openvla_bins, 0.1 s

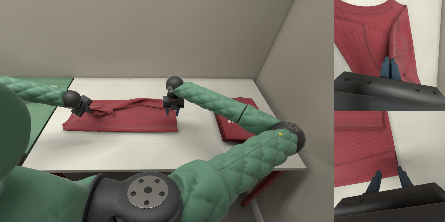R 32 17 1003, -3 70 72, 100 1 4, 44. L -459 -2 1027, -3 25 97, 49 -84 23, 4. Base. Camera 1625, 2 -70 -72

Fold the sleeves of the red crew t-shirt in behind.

129 128 128 128 128 128 102 128 133 131 130 128 128 0 128 128 128
